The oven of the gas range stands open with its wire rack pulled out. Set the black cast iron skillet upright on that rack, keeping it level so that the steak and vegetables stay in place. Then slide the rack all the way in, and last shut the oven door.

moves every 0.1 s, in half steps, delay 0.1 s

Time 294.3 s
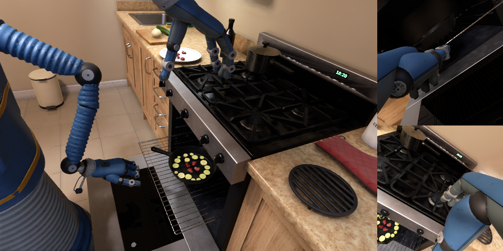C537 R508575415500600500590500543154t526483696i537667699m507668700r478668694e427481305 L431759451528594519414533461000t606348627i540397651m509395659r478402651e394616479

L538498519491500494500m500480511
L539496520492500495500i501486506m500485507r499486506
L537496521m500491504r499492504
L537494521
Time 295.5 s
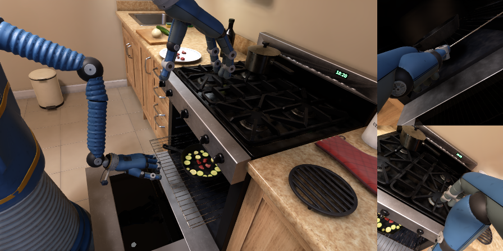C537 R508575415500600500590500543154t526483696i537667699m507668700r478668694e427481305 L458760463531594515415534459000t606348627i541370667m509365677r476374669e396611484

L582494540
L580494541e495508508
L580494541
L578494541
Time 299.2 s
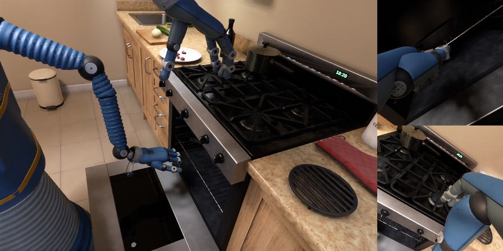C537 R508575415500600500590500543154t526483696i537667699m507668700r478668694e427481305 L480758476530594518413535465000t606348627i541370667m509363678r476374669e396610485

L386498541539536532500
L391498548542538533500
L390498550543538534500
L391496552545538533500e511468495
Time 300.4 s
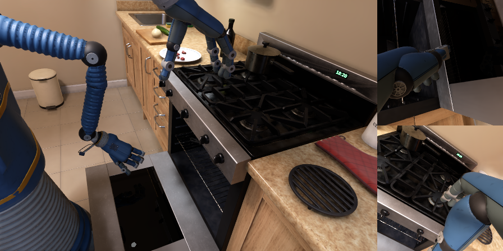C537 R508575415500600500590500543154t526483696i537667699m507668700r478668694e427481305 L425756504523570567413484546000t606348627i541370667m509364678r476374669e401595486

L407500547541544524500e493520504
L410498545540544522500e492528495
L412500544539546520500e490532499
L415502542537546521500e488534503
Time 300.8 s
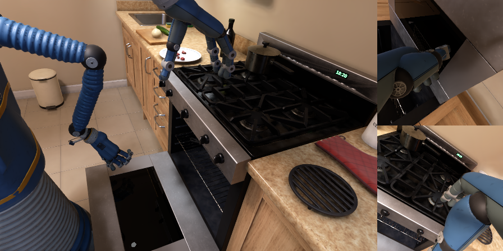C537 R508575415500600500590500543154t526483696i537667699m507668700r478668694e427481305 L407755514537554576436456563000t606348627i541370667m509364678r476374669e399599487

L417502541539546520500e486540500
L417504538538546519500e481544507
L420504534537548517500e479548504
L420506534537548517500e479554492
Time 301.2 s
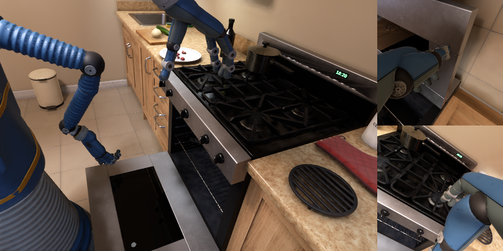C537 R508575415500600500590500543154t526483696i537667699m507668700r478668694e427481305 L395755521553543574460436566000t606348627i541370667m509364678r476374669e396606488

L422510530535550518500
L424512526534550516500e475564475
L423514525535550514500e467562500
L424514522535550514500e462564503
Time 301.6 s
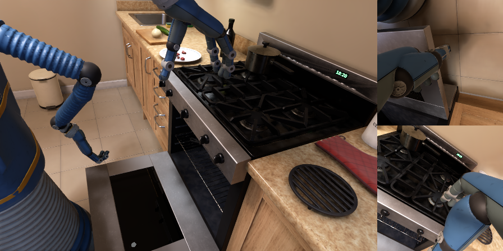C537 R508575415500600500590500543154t526483696i537667699m507668700r478668694e427481305 L380756526574533559492418556000t606348627i541370667m509364678r476374669e392618485

L424516522535550514500e460566492
L428524521532548513500
L435540517530542510500
L446564512525532506500
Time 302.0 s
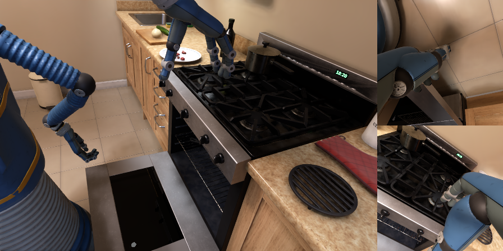C537 R508575415500600500590500543154t526483696i537667699m507668700r478668694e427481305 L367760529588529538514408536000t606348627i541370667m509364678r476374669e384631485

L464590506518518498500
L478608502512506493500e418586486
L487616499508496490500e412582487
L491618496505494492500
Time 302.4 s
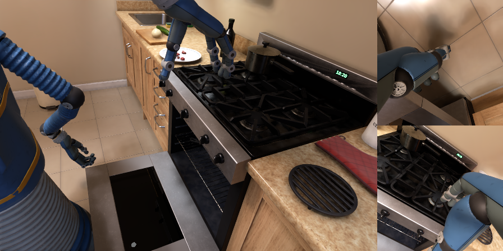C537 R508575415500600500590500543154t526483696i537667699m507668700r478668694e427481305 L361774530593522528516404523000t606348627i541370667m509364678r476374669e369648483

L492614495503492493500
L493604497500492496500
L493582497499494498500
L496554498
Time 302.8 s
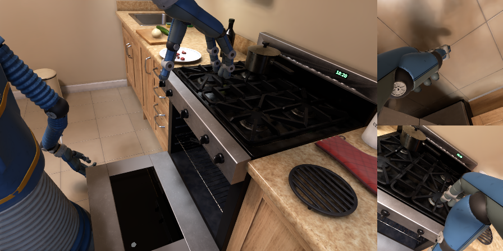C537 R508575415500600500590500543154t526483696i537667699m507668700r478668694e427482305 L360797530594510531504402519000t606348627i541370667m509364678r476374669e347664482

L499528498497496507500
hold
L503500501
hold
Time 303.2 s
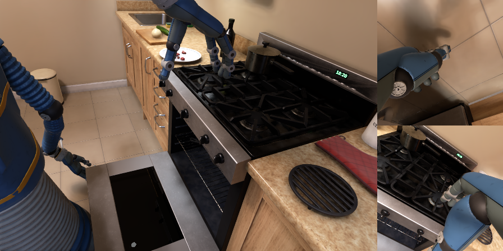C537 R508575415500600500590500543154t526483696i537667699m507668700r478668694e427481305 L359802530594510532505402519000t606348627i541370667m509364678r476374669e339667482

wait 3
L500498500
hold
hold
L500498500
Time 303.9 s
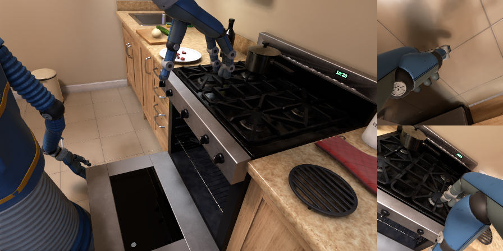C537 R508575415500600500590500543154t526483696i537667699m507668700r478668694e427481305 L360803530594512533506402520000t606348627i541370667m509364678r476374669e341666482

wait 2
L507498484
L515498467
L530496443
L540496428
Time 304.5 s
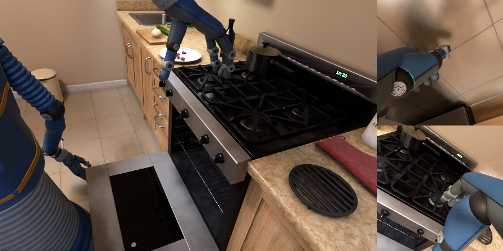C537 R508575415500600500590500543154t526483696i537667699m507668700r478668694e427481305 L361803528594513532506402520000t606348627i541370667m509364678r476374669e342666481

L544496416
L548496411499500498500
L548496408
L548496408
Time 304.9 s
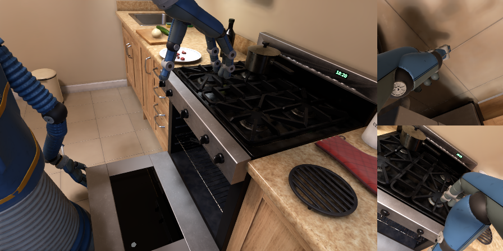C537 R508575415500600500590500543154t526483696i537667699m507668700r478668694e427481305 L369802511594513533507402520000t606348627i541370667m509364678r476374669e349664472

L543498414
L540494425499500498500
L529486444e526484481
L518474465e530480502
